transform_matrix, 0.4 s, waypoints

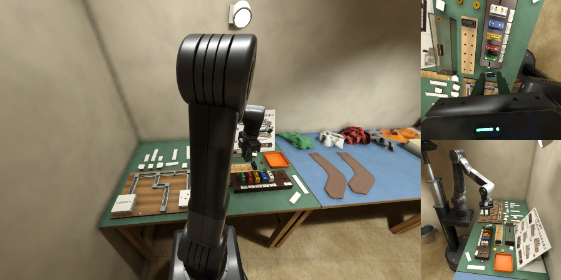R 396 -211 222, 1 0 -100, -96 -28 -1, 25. Base. Camera -83 -7 704, 79 -6 -61, -7 -100 0
matrix: 0.277 -0.961 0.006 0.396 -0.961 -0.277 0.003 -0.211 -0.001 -0.006 -1.000 0.222; gripper: 0.025
base: 0.000 0.000 0.000

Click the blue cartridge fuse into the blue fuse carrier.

matrix: 0.054 -0.999 0.001 0.401 -0.999 -0.054 0.001 -0.308 -0.001 -0.001 -1.000 0.206; gripper: 0.020
